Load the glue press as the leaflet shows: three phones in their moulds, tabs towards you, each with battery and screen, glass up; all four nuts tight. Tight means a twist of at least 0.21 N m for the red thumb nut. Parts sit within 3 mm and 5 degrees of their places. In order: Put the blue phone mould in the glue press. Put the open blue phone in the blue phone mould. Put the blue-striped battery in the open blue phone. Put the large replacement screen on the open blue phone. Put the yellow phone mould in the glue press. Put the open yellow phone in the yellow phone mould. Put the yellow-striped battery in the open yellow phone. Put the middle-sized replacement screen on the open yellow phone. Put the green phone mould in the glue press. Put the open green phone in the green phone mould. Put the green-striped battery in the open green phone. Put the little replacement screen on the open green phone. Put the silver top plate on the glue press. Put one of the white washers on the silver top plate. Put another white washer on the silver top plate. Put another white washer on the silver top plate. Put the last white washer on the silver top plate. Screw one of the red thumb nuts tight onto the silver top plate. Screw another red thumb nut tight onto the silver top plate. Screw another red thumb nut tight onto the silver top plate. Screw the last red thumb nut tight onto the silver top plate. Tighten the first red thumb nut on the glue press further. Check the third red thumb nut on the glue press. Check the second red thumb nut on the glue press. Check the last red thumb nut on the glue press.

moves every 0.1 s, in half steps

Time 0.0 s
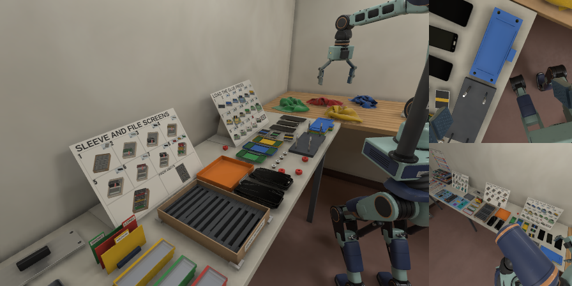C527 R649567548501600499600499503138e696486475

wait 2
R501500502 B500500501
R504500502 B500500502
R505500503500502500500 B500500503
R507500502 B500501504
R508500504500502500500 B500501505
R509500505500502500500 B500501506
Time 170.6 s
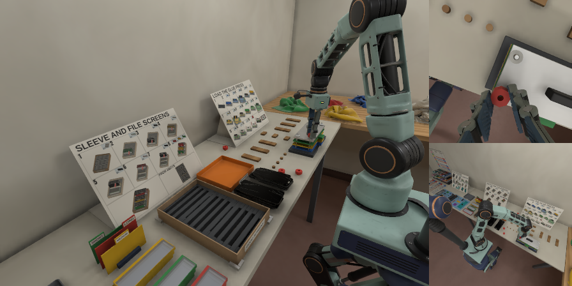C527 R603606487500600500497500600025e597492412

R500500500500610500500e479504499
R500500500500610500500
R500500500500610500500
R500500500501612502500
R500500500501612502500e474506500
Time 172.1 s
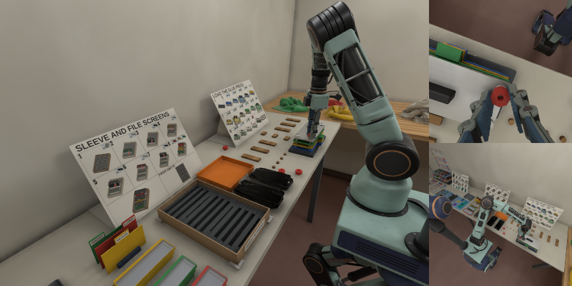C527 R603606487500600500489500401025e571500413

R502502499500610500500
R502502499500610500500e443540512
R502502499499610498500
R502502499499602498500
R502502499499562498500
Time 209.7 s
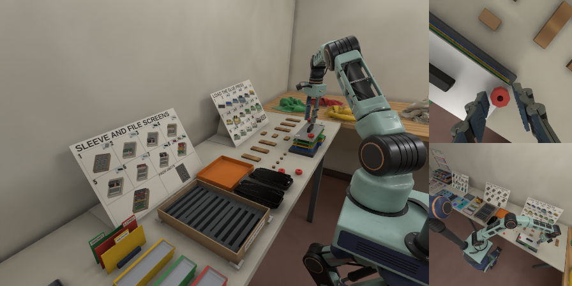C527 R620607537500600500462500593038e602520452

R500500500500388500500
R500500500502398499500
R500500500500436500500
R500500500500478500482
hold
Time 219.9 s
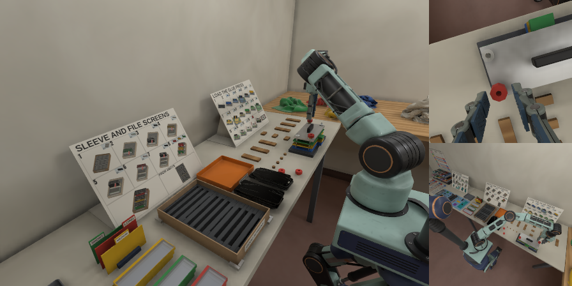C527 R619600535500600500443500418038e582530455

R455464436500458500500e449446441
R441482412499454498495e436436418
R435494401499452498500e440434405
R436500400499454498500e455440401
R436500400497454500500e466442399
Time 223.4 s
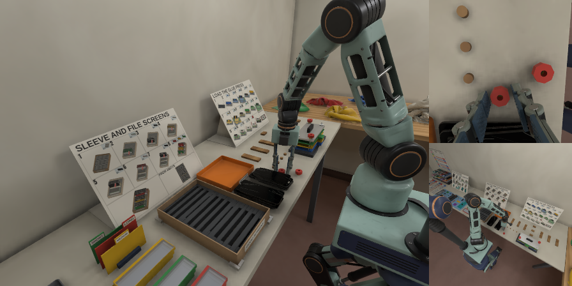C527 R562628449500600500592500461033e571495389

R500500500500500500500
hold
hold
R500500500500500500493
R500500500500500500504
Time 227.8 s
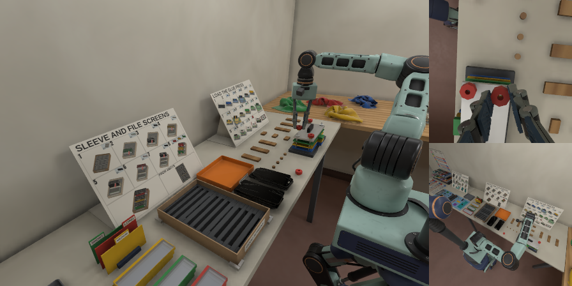C527 R590597493500600500403500524025e662538444

R500464500
R499454498500498500500
R499458498
R500472500
R500486500
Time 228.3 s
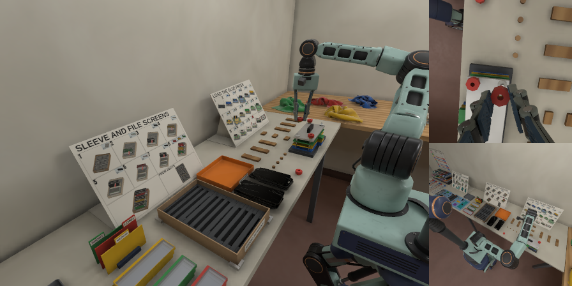C527 R590588493500600500403500524025e660534443

hold
hold
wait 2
R503496500
R507488499
R512478499500502500500e503486488
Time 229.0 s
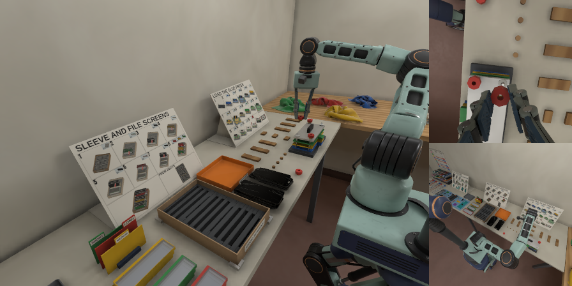C527 R591586493500600500403500524025e660533443

R515472496e502476480
R518464494e502470473
R521456491e501466469
R523450490e500460464
R524446489e496454460
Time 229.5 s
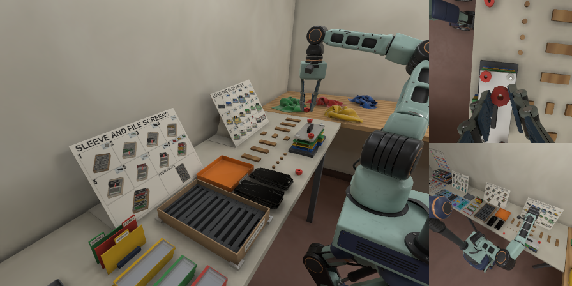C527 R596575491500600500403500525025e661525435

R525442483e493450452
R522440480e489448447
R520438477e482444445
R515440473e476442440
R509444473e469444438
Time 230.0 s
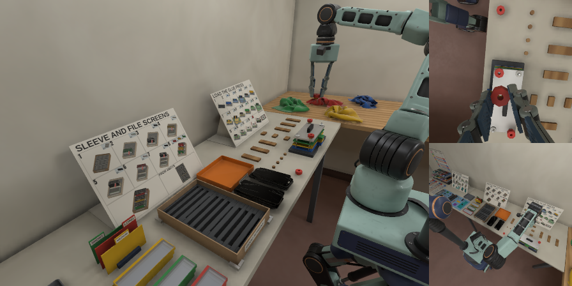C527 R602559485500600500403500525025e657510420

R503448472500498500500e462444438
R499454473e453446437
R495462474499496498500e445448439
R489470476e434452442
R485480481500496500500e427456443
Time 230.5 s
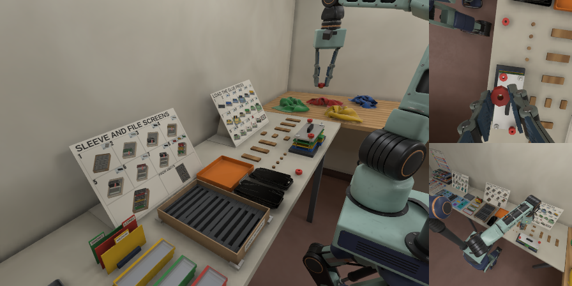C527 R601547478500600500403500522025e643495403

R483488485e421462448
R483494491500498500500e414466456
R482498494500498500500e409474462
R483502495500498500500e407480466
R488506497e421488478
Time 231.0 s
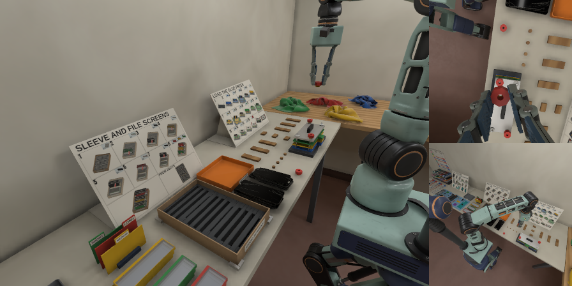C527 R596545475500600500402500520025e619487391

R488508501500498500500e445494488
R488508501e463498496
R487512503500498500500e476500499
R485518504e480500500
R485522507
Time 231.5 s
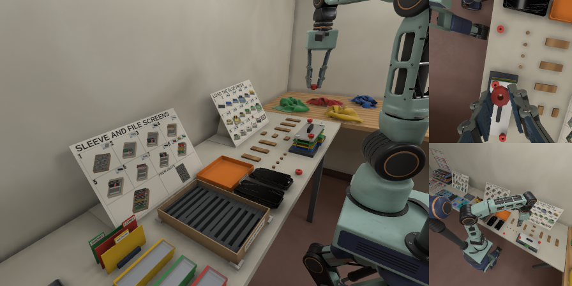C527 R592548476500600500402500518025e608486390

R485528510
R484534512502498499500e486502508
R488538514e490502510
R491544517e488502514
R489548519501500502500e488502517
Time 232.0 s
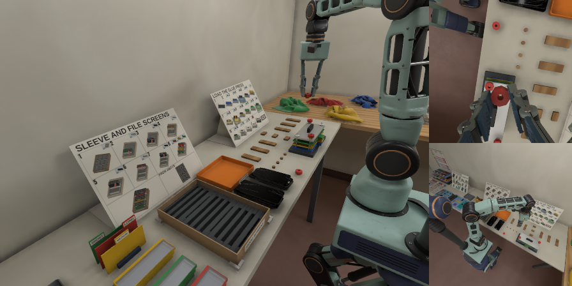C527 R589558479500600500402500518025e603487393

R495554519e489504519
R499556518501502502500e489504519
R501558517501504502500e489504521
R502558519e492504522
R506558518502504499500e493506523
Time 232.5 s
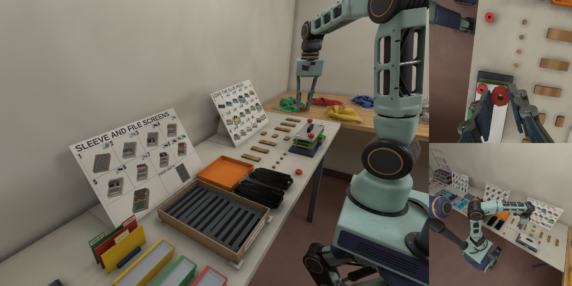C527 R588574484500600500402500520025e600488399

R508554517e493506523
R508550514500504500500e495506522
R509544511501504502500
R507536509
R507526505502502499500
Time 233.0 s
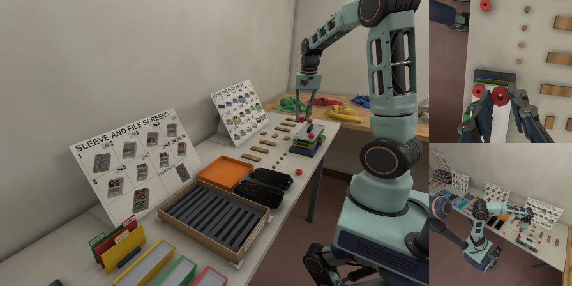C527 R591587488499600500403499523025e598489405

R504518502
R501508502
hold
hold
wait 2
R498510507
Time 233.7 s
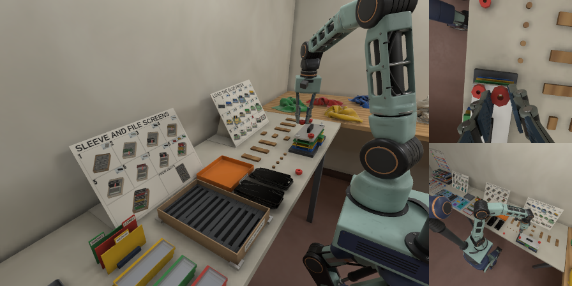C527 R591590488500600500403500523025e598490406

R497520515498502501500
R496528521
R495532522
R497530515
R498522507
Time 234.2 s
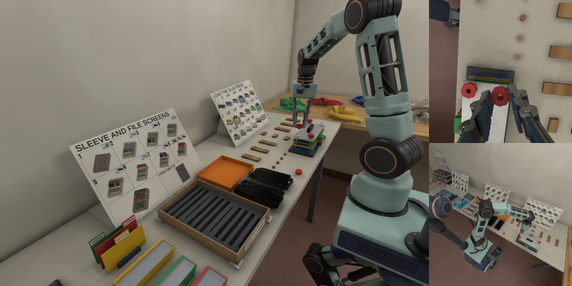C527 R590597493500600499403500524025e594493413

R498512501
R500504500
hold
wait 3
R500498500
hold
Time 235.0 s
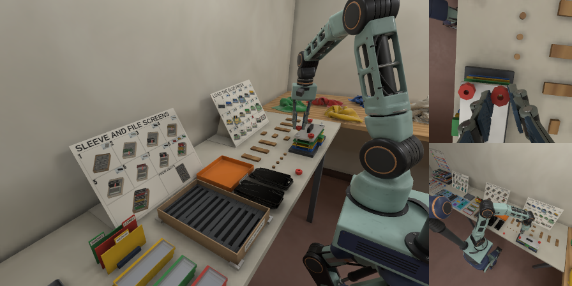C527 R590598493500600500403500524025e594493413

hold
hold
R501512512
R503524520
R504526518
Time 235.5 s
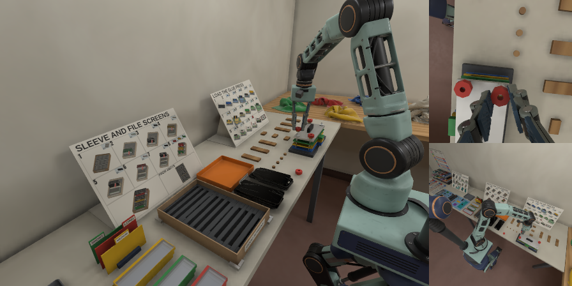C527 R590602496500600499403500524025e593494416

R503520508
R500514500
R499510498
R499508498
R499506498
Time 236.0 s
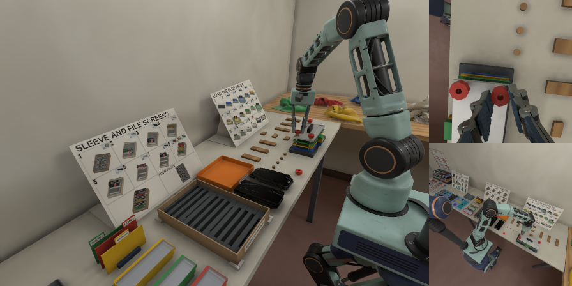C527 R591605496500600500403500524025e592495418

R499506498
R500506500
hold
R500502500
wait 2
R500502500500546500500
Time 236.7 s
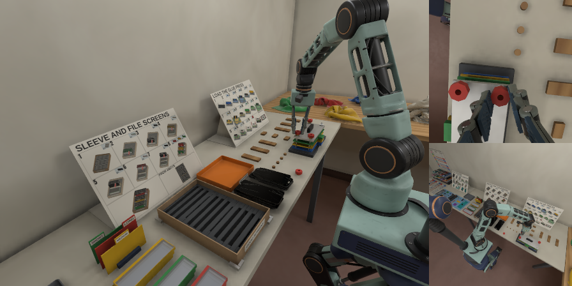C527 R591606496500600500403500524025e592495418

R500502500500594500500
R500502500500610500500
R500502500500610500500
R500502500500612500500
R500502500500612503500
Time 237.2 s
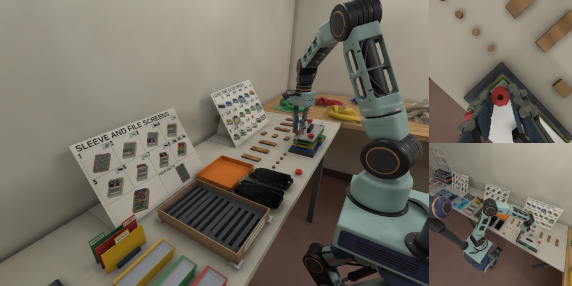C527 R591606496500600500466500594025e587496418

R500502500500612503500
R500502500500610500500e469510499
R500502500500612500500
R500502500500612500500
R500502500498612501500e464514500
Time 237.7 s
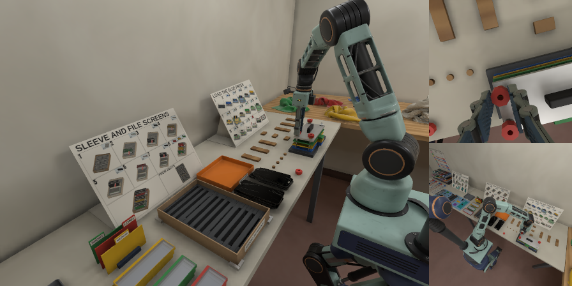C527 R591606496500600500566500575025e580498417

R500502500498610501500
R500502500500612500500
R500502500500610500500e458520502
R500502500498610501500
R500502500498612501500
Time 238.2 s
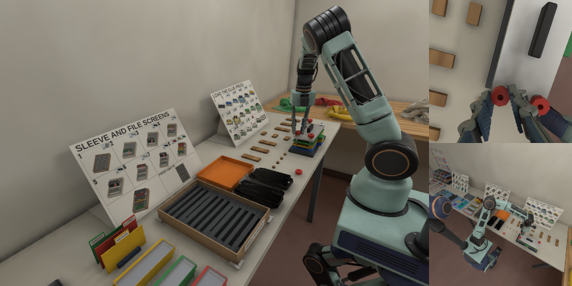C527 R591606496500600500598500480025e569503417

R500502500500612500500e454530503
R499502498500612500500
R499502498500610500500e452534504
R502502499500610500500
R502502499500610500500
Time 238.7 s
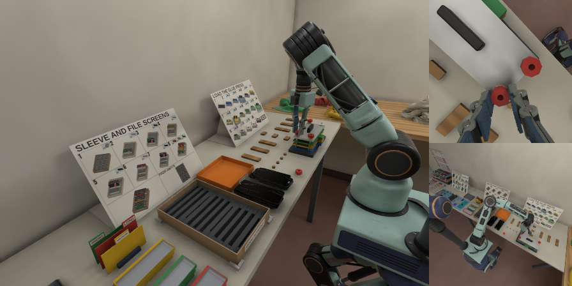C527 R590606496500600500531500405025e557511418

R502502499500610500500e458542508
R502502499500612500500
R502502499500612500500
R502502499500610500500e465546510
R502502499500604500500
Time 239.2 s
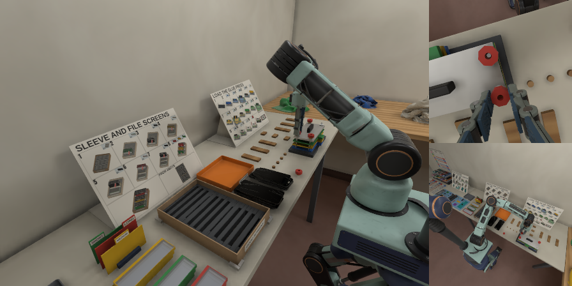C527 R590606496500600500433500426025e547523420

R502502499500566500500
hold
hold
hold
R500502497500500500514
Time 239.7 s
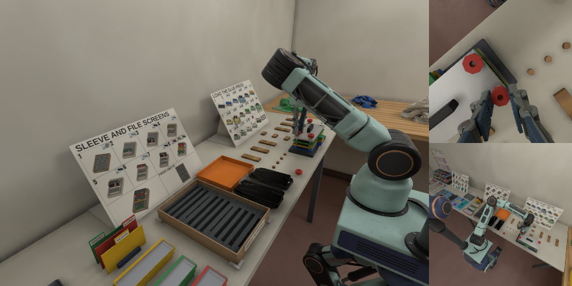C527 R590606496500600500414500449025e545526421

R500502497500500500513
R500502500
hold
R501500502500474500500
R500500500499430498500e518476496
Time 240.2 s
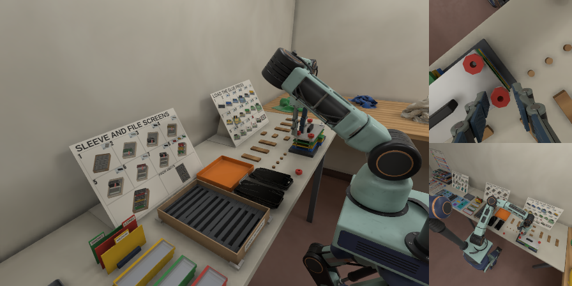C527 R590606496500600500418500442038e546525421

R500498500499400498500
R500498500500390500500e531460491
R500498500500388500500
R500500500500390500500
R500500500500390500500e538462493
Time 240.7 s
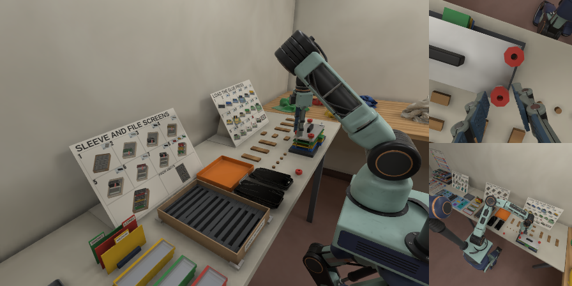C527 R590606496500600500506500400038e555514419

R500500500500390500500
R500498500500390500500
R500498500500390500500e541468493
R500500500502390499500
R500500500500390500500
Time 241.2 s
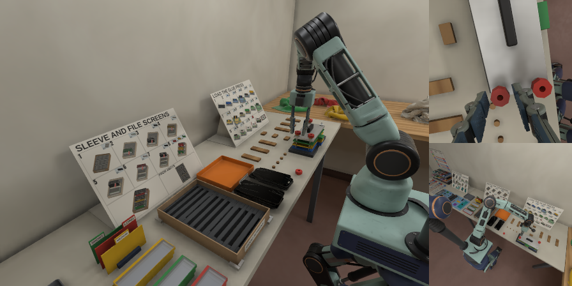C527 R590606496500600500590500456038e566505417

R500498500500390500500
R500498500500388500500e537480499
R499500498500390500500
R500500500500390500500
R501500502502390499500
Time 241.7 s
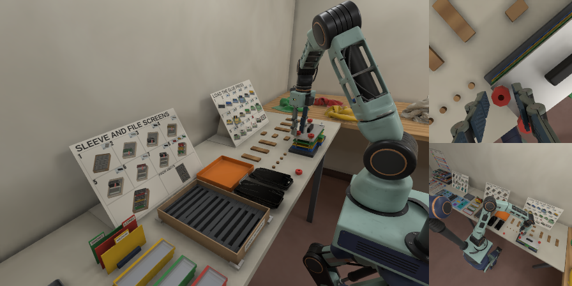C527 R591606496500600500582500557038e578499417

R500498500502390499500
R499500498500390500500e526492500
R500500500500390500500
R500500500500390500500
R500498500500390500500
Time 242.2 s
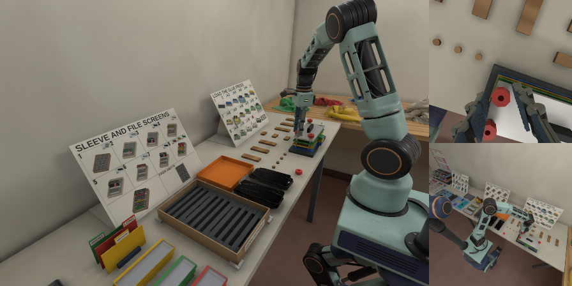C527 R591606496500600500491500600038e586496417

R500500500502390499500
R500500500502390499500
R500500500500388500500
R501500502500388500500e515498503
R500500500500414500500
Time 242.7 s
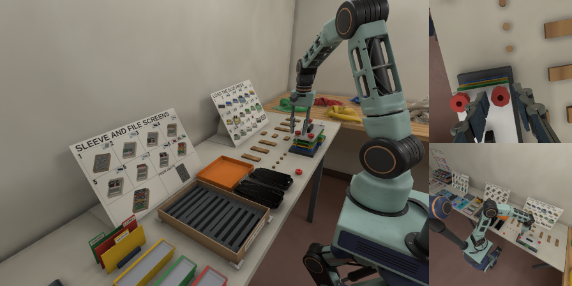C527 R591606496500600500409500541038e592495418

R499500498500462500500
R500500500500492500482
hold
hold
hold
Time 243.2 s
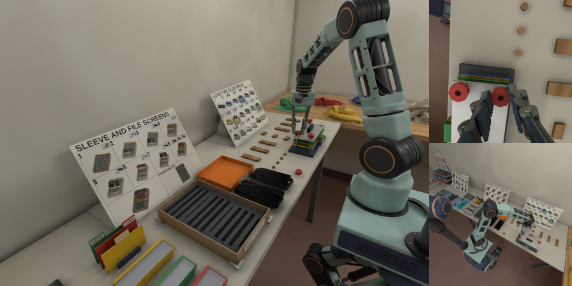C527 R591606496500600500403500524025e593495418

hold
R500500500500500500493
R500500500500524500504
R500500500500570500500
R500500500500602500500
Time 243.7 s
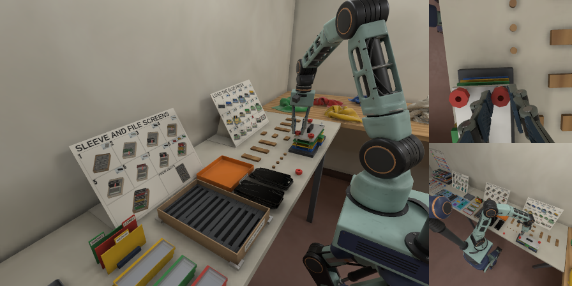C527 R591606496500600500412500548025e592495418

R500500500500608500500
R500500500500610500500e475504497
R500500500500612500500
R500500500501612502500
R502500499501610502500
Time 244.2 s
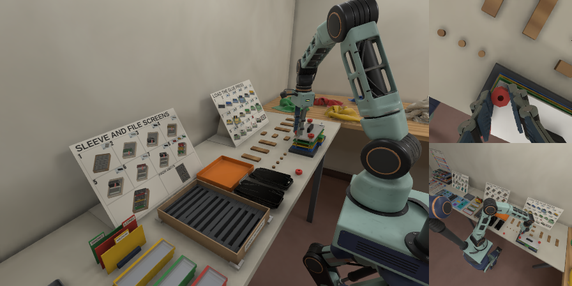C527 R590606496500600500487500599025e585496418

R502500499500610500500e469510496
R502500499500610500500
R502500499498612501500
R502500499498612501500e464514500
R502500499498610501500
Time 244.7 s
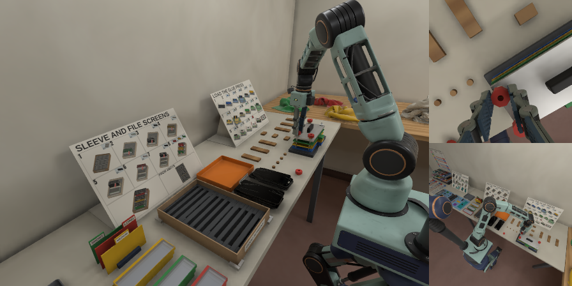C527 R591606496500600501586500552025e577499417

R500500497498612501500
R500500497498610501500e457522501
R500500497498610501500
R500502497498610501500
R500502497498610501500
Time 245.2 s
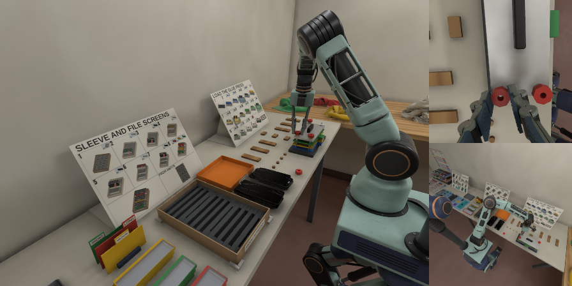C527 R591606496500600500587500450025e566505417

R500502497500610500500e454534506
R500502497500612500500
R500502497500612500500
R500502497498610501500e456540509
R500502497498610501500
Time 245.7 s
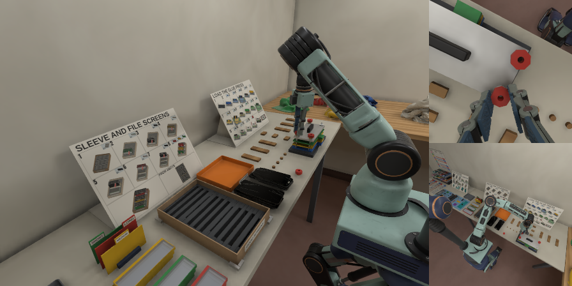C527 R591606496500600500500500400025e554515419

R499502498500612500500
R499502498500610500500e465546510
R500502500500610500500
R500502500499584498500
R500502500500540500500
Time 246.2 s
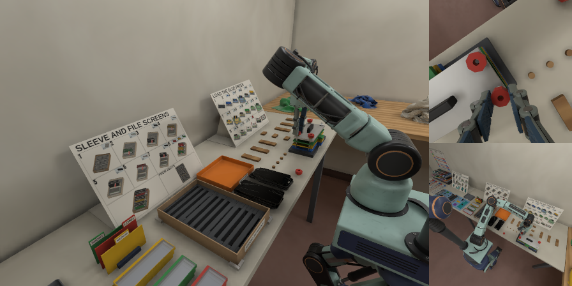C527 R591606496500600500417500445025e546525421

hold
hold
R500502500500500500514
R500502500500500500513
hold
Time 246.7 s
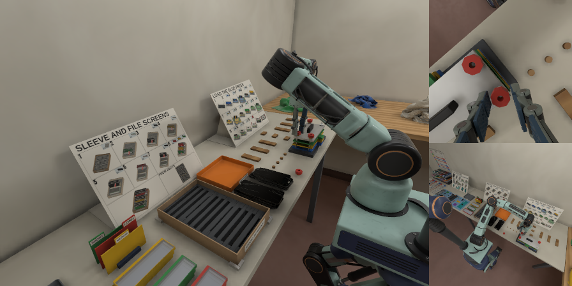C527 R590606496500600500414500449033e545526421

hold
R500500500500492500500
R500500500500452500500e510486500
R502500499500410500500
R502500499499394498500
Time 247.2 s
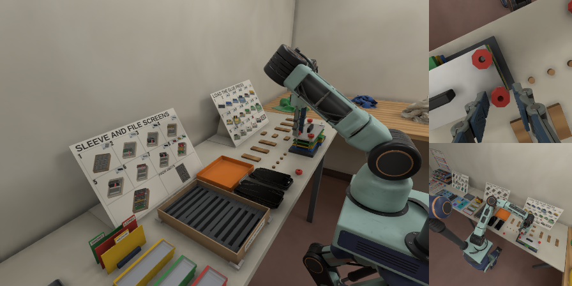C527 R591606496500600500437500422038e548522420

R500498500499390498500
R498498501500390500500e534462491
R500498500500390500500
R500500500500390500500
R501498502500390500500e541464493
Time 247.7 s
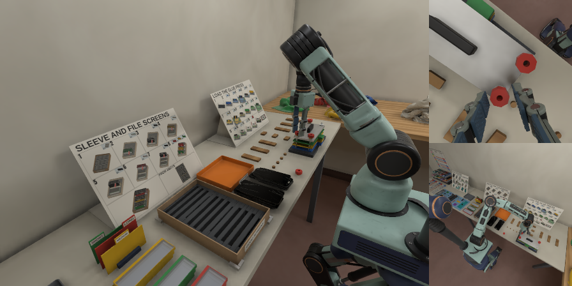C527 R590606496500600500537500407038e558511418

R500498500500390500500
R497500500500388500500
R500500500500390500500e542472495
R500500500500392500500
R500500500500390500500
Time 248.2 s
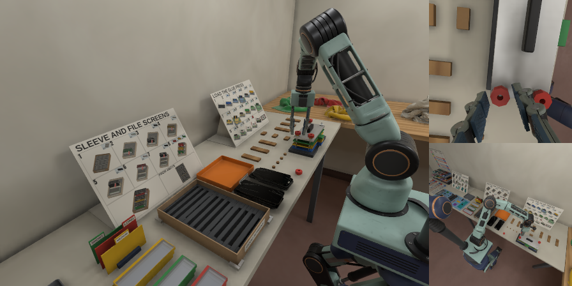C527 R590606496500600500599500486038e570503417

R501498502500388500500e537480499
R500498500502388499500
R499500498500388500500
R500500500500390500500
R501500502500390500500e528490501
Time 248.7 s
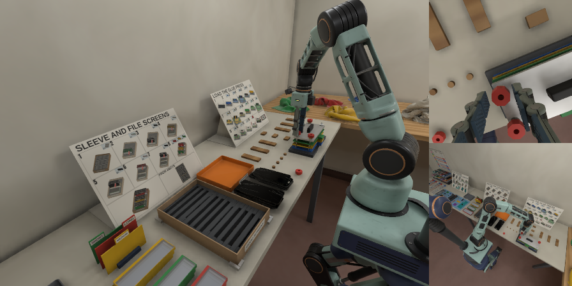C527 R591606496500600500561500579038e581498417

R500498500500390500500
R500500500500388500500
R500500500502390499500
R500500500502388499500
R500500500500388500500e520496502
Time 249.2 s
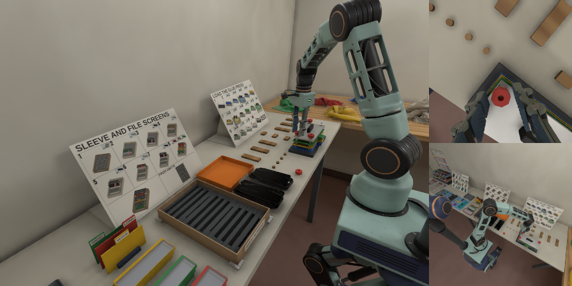C527 R590606496500600500460500592038e588496418

R500500500500392500500
R497500500500390500500
R500500500500398500500
R501500502500436500500
R500498500500478500482
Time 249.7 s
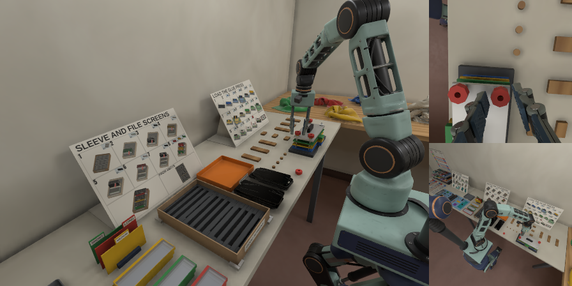C527 R591606496500600500403500525038e593495419

hold
R500500500
hold
hold
hold
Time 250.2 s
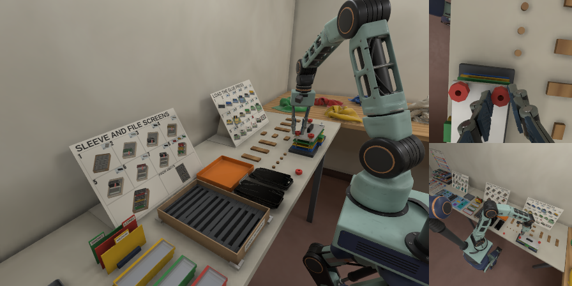C527 R591606496500600499403500524025e593495419

R498502501500508500493
R498502501500548500504
R498502501500590500500
R500502500500606500500e476504496
R500502500501612502500
